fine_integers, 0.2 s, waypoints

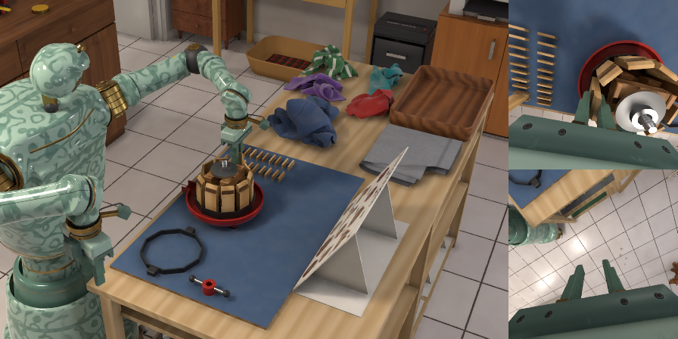R 536 -370 293, 0 1 -100, 95 -30 0, 34. L 487 346 147, 0 0 -100, 1 -100 0, 13. Base. Camera 1311 -1154 1297, -37 73 -57, 89 46 1
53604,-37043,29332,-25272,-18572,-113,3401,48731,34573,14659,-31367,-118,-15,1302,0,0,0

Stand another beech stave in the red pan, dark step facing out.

53616,-37058,29320,-25271,-18571,-114,3401,48703,34525,14103,-31371,-120,-10,0,4,-10,1
